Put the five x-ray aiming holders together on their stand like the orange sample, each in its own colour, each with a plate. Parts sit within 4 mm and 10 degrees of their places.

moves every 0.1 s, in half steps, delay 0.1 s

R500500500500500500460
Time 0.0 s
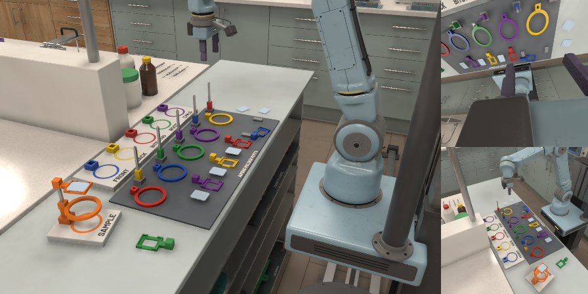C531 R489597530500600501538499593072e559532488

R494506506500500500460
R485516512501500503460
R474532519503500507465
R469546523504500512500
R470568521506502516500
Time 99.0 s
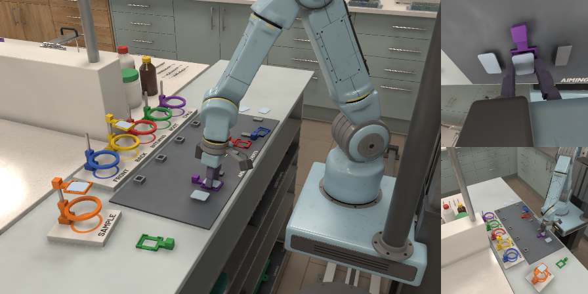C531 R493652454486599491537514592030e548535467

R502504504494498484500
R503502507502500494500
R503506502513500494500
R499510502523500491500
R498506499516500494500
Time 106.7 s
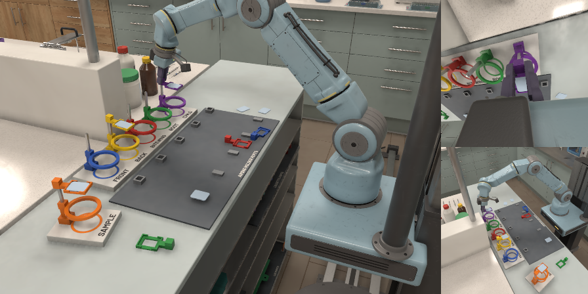C531 R451627562476597511540500592015e527556510

hold
R500500500
R500500500500500500511
hold
R500500500
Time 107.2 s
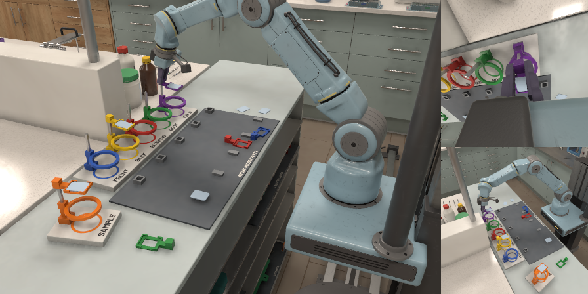C531 R451627562476596511540499592016e527555510

hold
hold
hold
R508492491
R517482485500500500524
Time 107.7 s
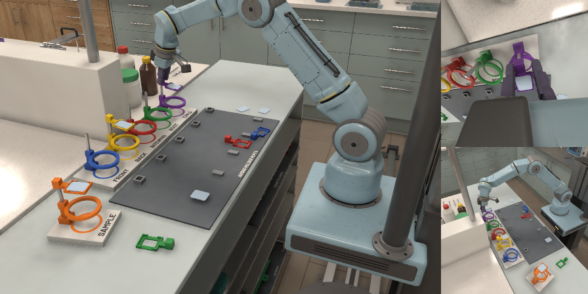C531 R451627561476596511540499592026e527555510

R522474484
R524476489
R529488495498500499500
R543502504497504498500
R566516509494510494500
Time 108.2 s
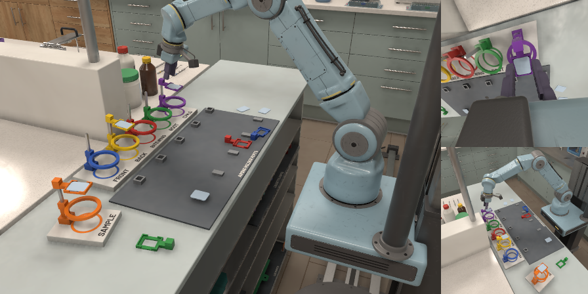C531 R458622559476596511540500592028e533549507

R588526511491518492500
R597530512490522489500
R600534515490522489500
R599534512490524489500
R598534511491524487500
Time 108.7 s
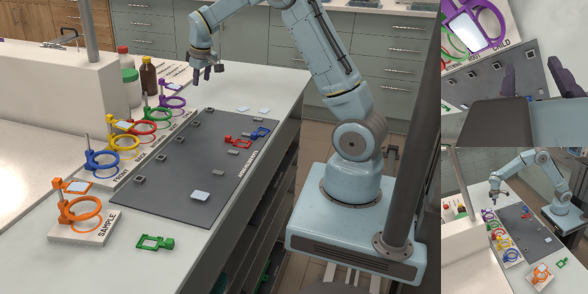C531 R483630562485599506556503583050e542544507

R597538512491524487500
R594542513491524487500
R592548512494522487500
R582554510496520488500
R559556507495512492500
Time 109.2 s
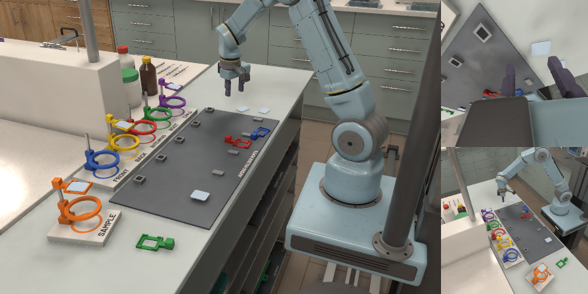C531 R509642565498600501574501568050e547542509

R536552507
R515534503
R504514500
hold
hold
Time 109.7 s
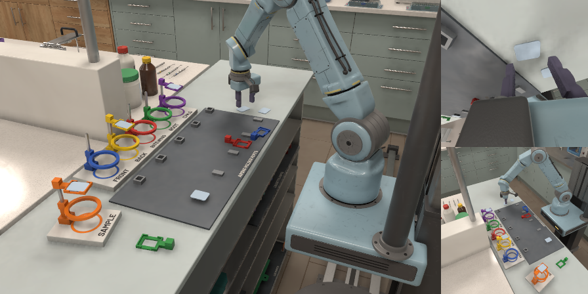C531 R516651566500600500576500565050e546544514

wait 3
R494512501500502500500
R490524505
R491526506
R500520504
R503512502
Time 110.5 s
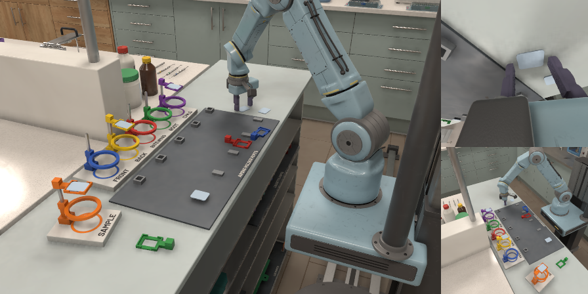C531 R515655567500600500577500564050e544547516

R503506502
hold
R502500501500500500489
hold
hold
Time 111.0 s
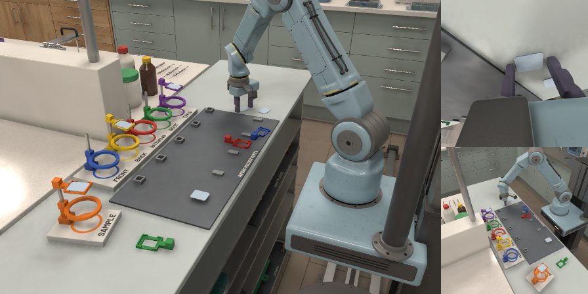C531 R515657567500600500576500564045e544547517

hold
R500500500500500500497
hold
hold
R500494500
R500488500
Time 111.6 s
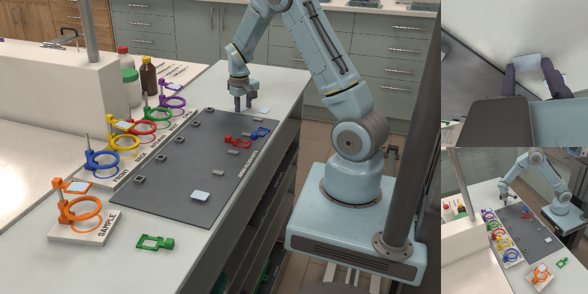C531 R515657567500600500577500564041e544547517

R502488501
hold
hold
R501500498
hold
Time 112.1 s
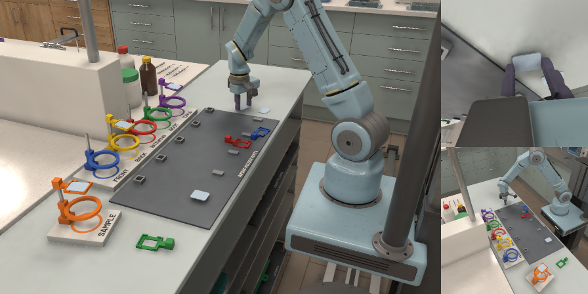C531 R516655568500600500577500564040e545547516

hold
hold
R500506500
R500512500
R500512500
R500506500
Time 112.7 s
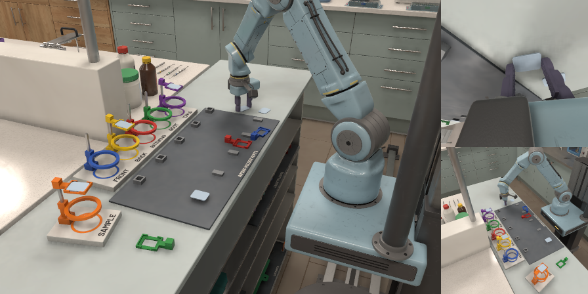C531 R516656567500600500576500564040e544547517

hold
hold
R500502500500500500509
hold
hold
hold
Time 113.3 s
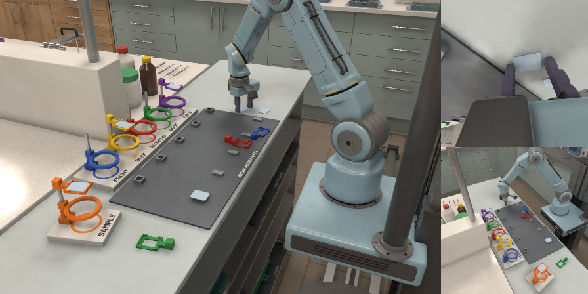C531 R516657567500600500576500564048e544547517

hold
hold
R502492501
R503484499500496500491
R506484499499478502500
R509490501499458502500
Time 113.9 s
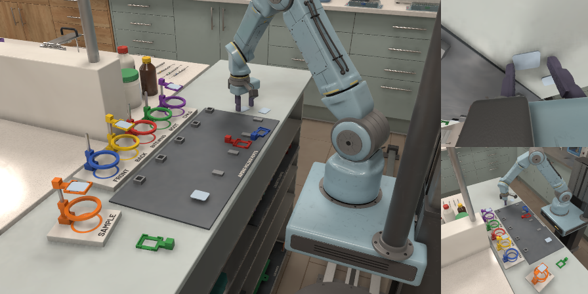C531 R516655567500600500576500565048e545547516

R509496504500444500500
R507496500500436500500
R507496500500434500500
R506496502502434501500
R506498502502434501500
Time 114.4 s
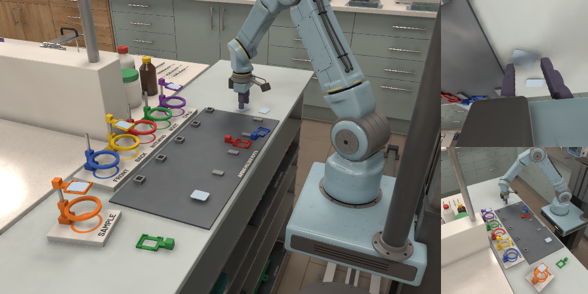C531 R518653567500600500533500594040e551545519

R507498500500434500500
R507498500500434500500
R506498502499436502500
R506498502499434502500
R509498501500436500500
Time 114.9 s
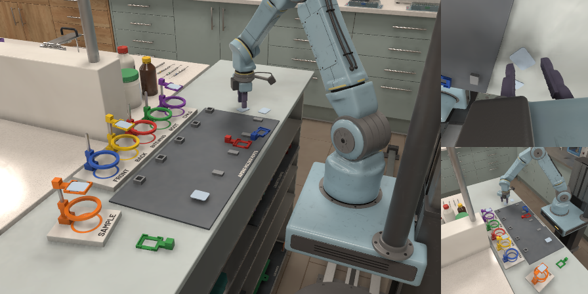C531 R520653568500600500470500595040e557544522

R515494503500450500500
R519492503500470500500
R518494502500486500500
R509496501
R503498502500500500500
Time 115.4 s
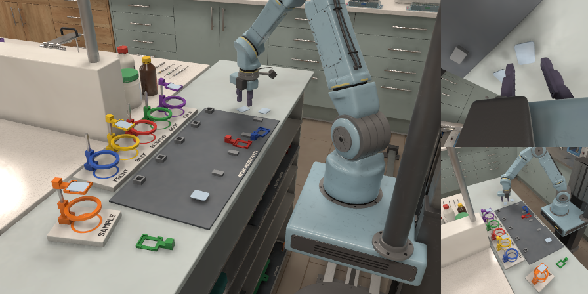C531 R524651568500600500436500577040e562543524

hold
hold
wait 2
R495514497
R489526495
R489526498
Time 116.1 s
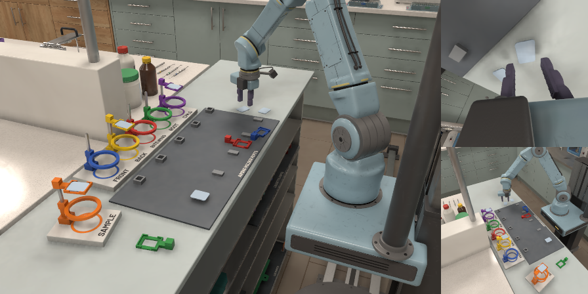C531 R524652568500600500436500577040e562543524

R494520498
R497514501
R496506502
hold
R499502502
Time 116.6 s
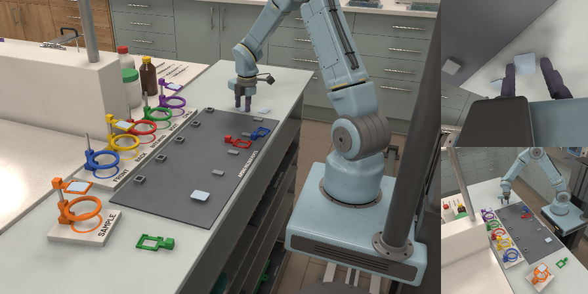C531 R522657568500600500436500577040e559546526

R500502500500500500490
hold
hold
hold
R500502500500500500497
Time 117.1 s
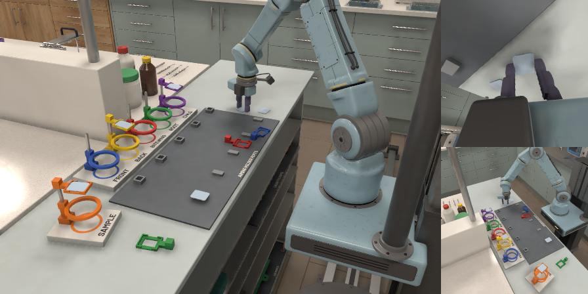C531 R522657568500600500436500577031e559546526

hold
hold
R500488500
R501478498
R500476488500502500500
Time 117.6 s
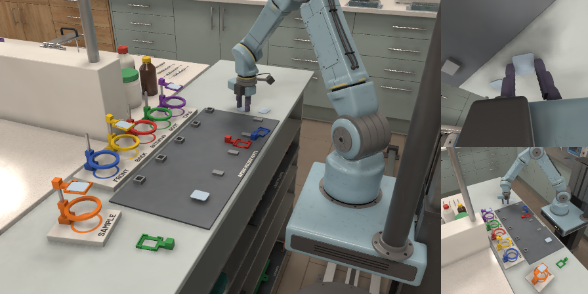C531 R522656568500600500436500577031e559545526

R496482473499506502500
R493484445498522503500
R492484421497540505500
R488484404494552506500
R487484401493558507500
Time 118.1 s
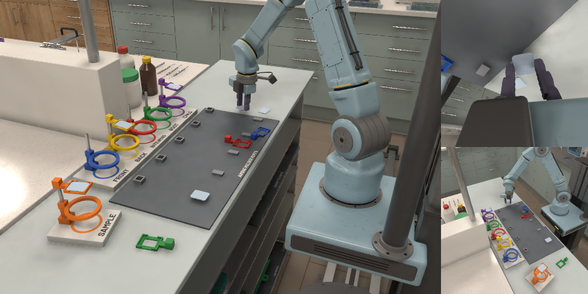C531 R521651557497600499450499586031e561540517

R489486400491560506500
R489488400491558506500
R489490400490558505500
R489490400490558505500
R487494401488556504500
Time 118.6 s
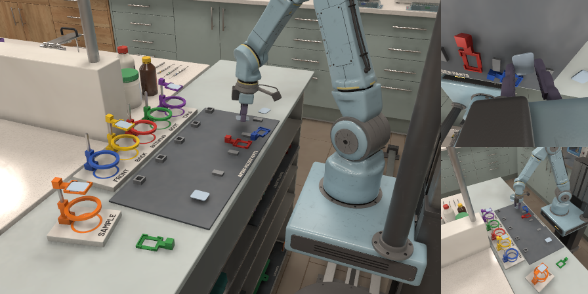C531 R517647529489599495503505600031e564533500

R488502404488550504500
R492512421492532502500
R494520444497514501500
R495518471
R499510490
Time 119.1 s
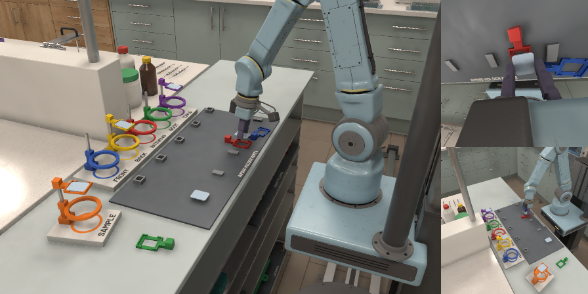C531 R514649506484598493539513591031e564531490

R500502500
hold
hold
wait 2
R499506502500498500500
R499514502500496500500
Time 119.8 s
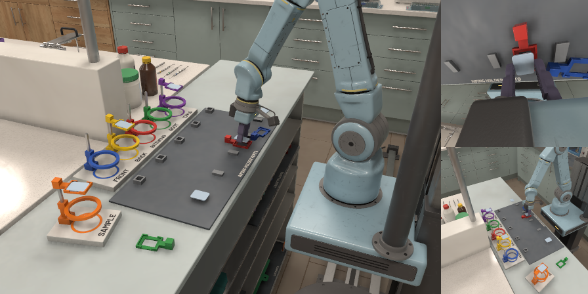C531 R514650505484598493538513591031e563531490

R499514502
R503508499
R507504497
R508502495498500496500
R506502499494498487500
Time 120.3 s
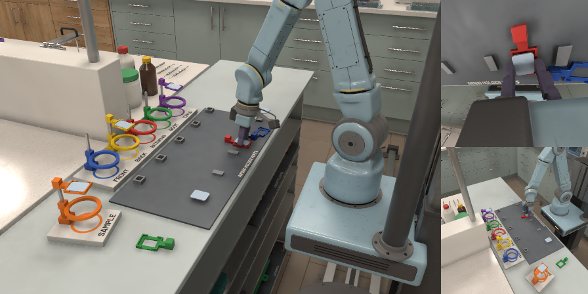C531 R515652505484598492537513592031e561532492

R502504501491496480500
R501504506495498485500
R503502507502500494500
R502504504513500494500
R502510501523500491500
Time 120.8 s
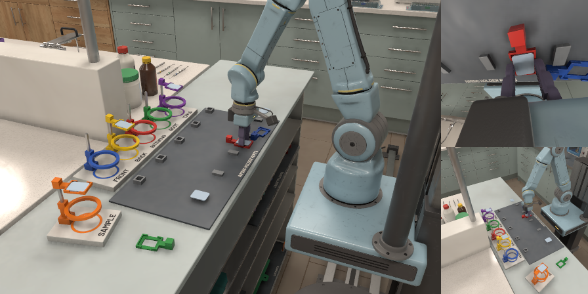C531 R515653506495599490537511592031e557533493

R499508497516500494500
R500502500507500497500
hold
hold
R498500499499500502505
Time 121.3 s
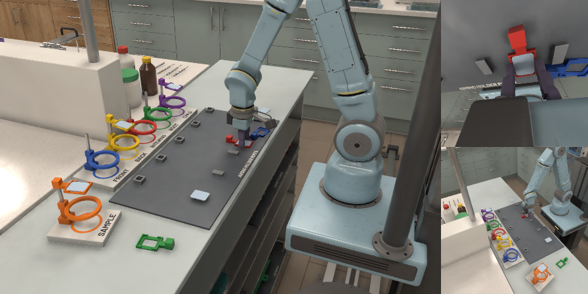C531 R515654506500600500537500593031e554533488

hold
R500500500500500500500
hold
hold
hold
R498492499503498507500
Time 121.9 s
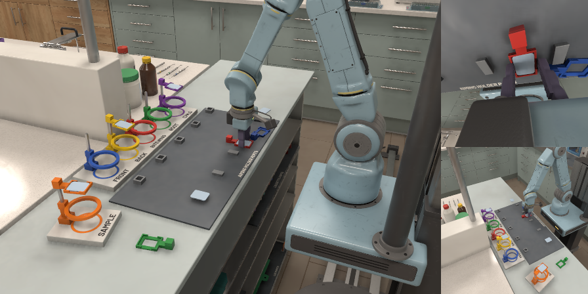C531 R515654506499600500537501593036e554533488

R496484500506498513490
R487486506507498514500
R471494515506496513500
R461500520505496515500
R462502523505498515500
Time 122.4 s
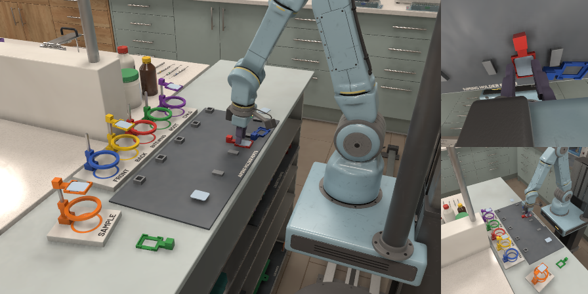C531 R512652507489599504535500594026e558532487

R471504519
R482508512
R494506506502500501500
hold
hold
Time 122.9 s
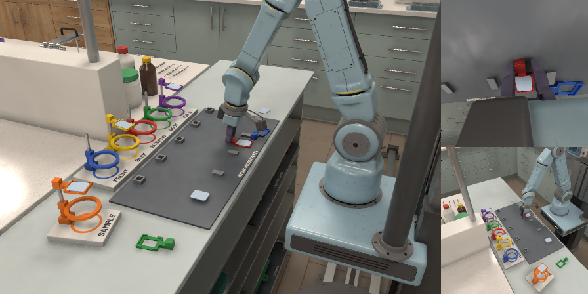C531 R505653511483598506534500594026e554534490

R500500500500500500474
hold
hold
hold
hold
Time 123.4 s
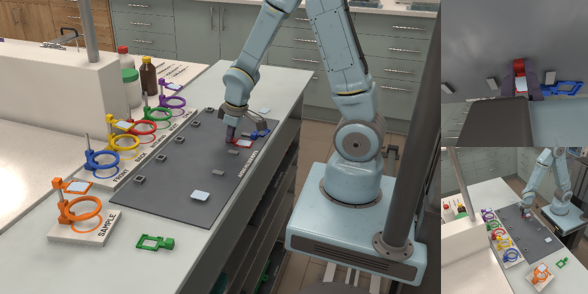C531 R506653511482598507534500594016e554533490

hold
R493490500
R482478502
R455468507
R430464512
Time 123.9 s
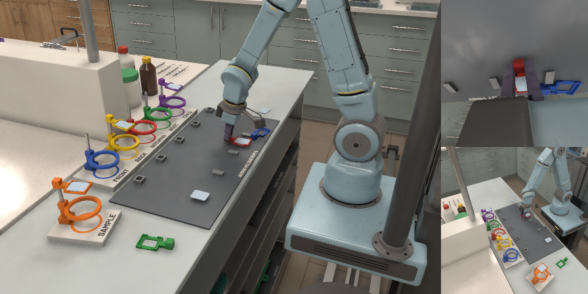C531 R504651511482598507534500594015e555533489

R412462515500502500500
R405460515
R403458514500502500500
R405458515
R405460515499502502500
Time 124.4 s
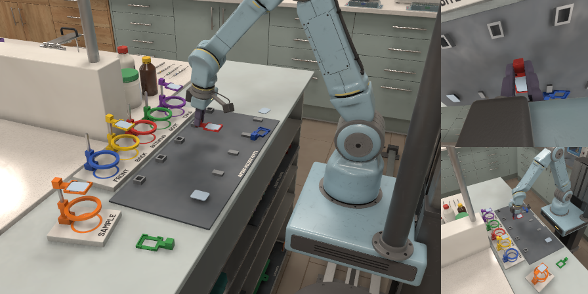C531 R480640515483598507535500594015e547536489

R403460514499504502500
R402458515
R405458515500502500500
R402458515
R405460515500502500500
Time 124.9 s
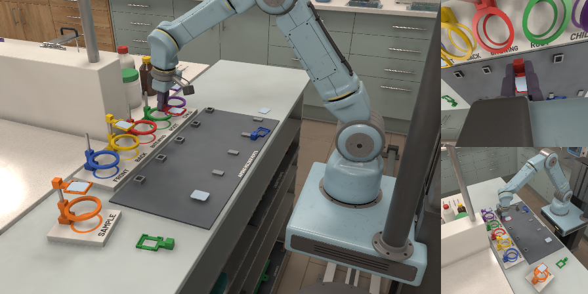C531 R454628519483598507538500593015e533544491

R419466515
R439474510
R463484505
R484492502
hold
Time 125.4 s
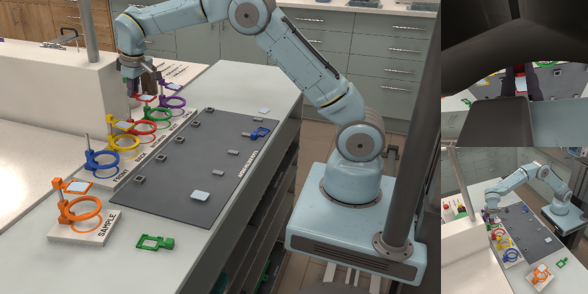C531 R435620522484598507539500592015e520556494

R500500500
hold
hold
hold
R497504486502502508500
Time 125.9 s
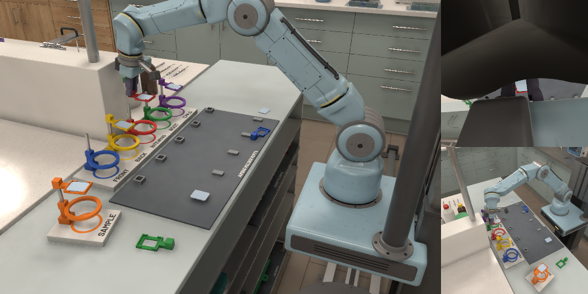C531 R434620522483598507539500592015e520556494

R495506475505504515500
R495508475
R494512487501500503500
R494516494
R498516496
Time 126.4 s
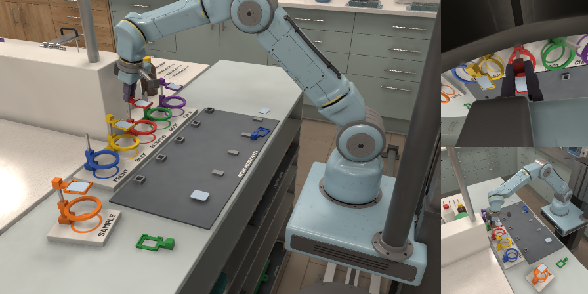C531 R433623518477597509540501592015e522553491

R498518499502500501500
R499518502502500504500
R502512501
R502508501501500503500
hold
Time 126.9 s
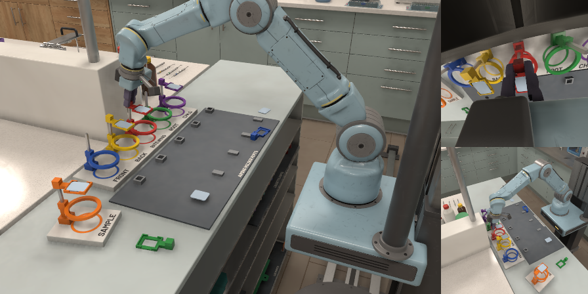C531 R433627518475596510540501592015e521554491

hold
hold
R500500500500500500511
hold
hold
hold
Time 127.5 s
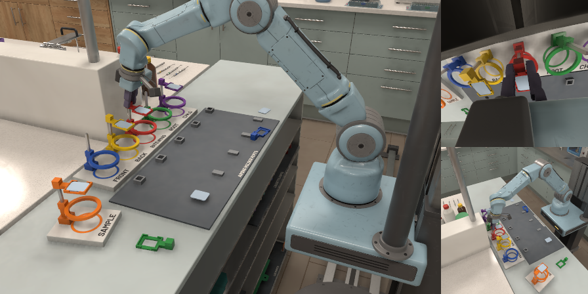C531 R433627518474596510539501592023e521554491

hold
hold
R510492492
R518484483500500500514
R526482474
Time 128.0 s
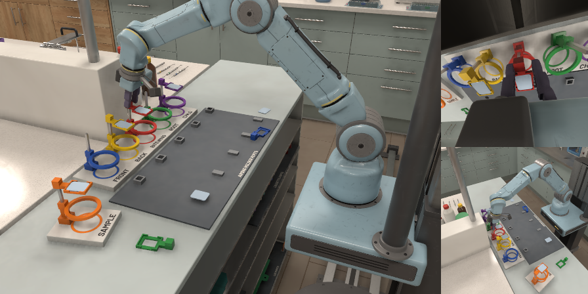C531 R434627517474596510540501592026e522553490

R533492467
R545504446499500497500
R554514423499500494500
R559520412497500491500
R560522415496498488500
